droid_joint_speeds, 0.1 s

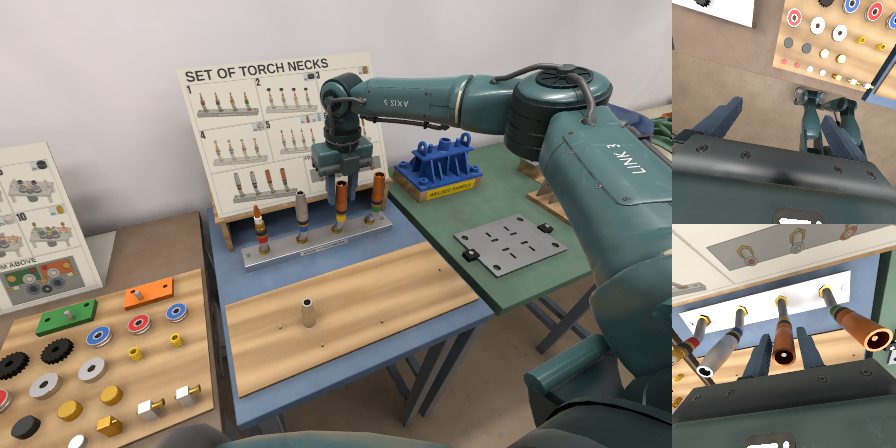R joints 99 35 -107 68 -79 82 -148, 578 -257 942, 0 0 -100, -2 -100 0, 35. L joints 5 107 12 124 113 -94 36, 314 364 1067, 0 0 -100, 0 -100 0, 110. Torso joints 378. Base. Head -24 41. Camera 106 -34 1315, 69 -31 -65, -41 -91 0

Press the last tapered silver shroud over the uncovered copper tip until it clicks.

[0.20, 0.03, 0.07, 0.07, 0.06, 0.22, 0.03, 0.68, 0.02, -0.02, -0.01, 0.01, -0.01, -0.01, 0.00, 0.00, 0.000, 0.000, 0.000, 0.00, 0.00, 0.00]
